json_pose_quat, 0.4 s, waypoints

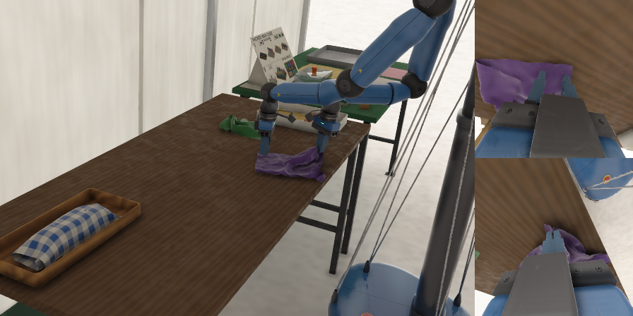R 386 12 847, 10 0 -99, -88 46 -9, 2. L 575 97 829, 0 0 -100, 19 -98 0, 34. Base. Camera -43 1965 1632, 33 -86 -40, -92 -39 7
{"right": {"position": [0.386, 0.012, 0.847], "rotation": [0.046, -0.519, 0.853, -0.025], "gripper": 0.002}, "left": {"position": [0.575, 0.097, 0.829], "rotation": [0.001, -0.996, -0.095, 0.002], "gripper": 0.034}, "base": [0.000, 0.000, 0.000]}

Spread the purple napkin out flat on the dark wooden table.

{"right": {"position": [0.385, 0.013, 0.847], "gripper": 0.005}, "left": {"position": [0.578, 0.092, 0.814], "rotation": [0.001, -0.992, -0.126, 0.002]}}
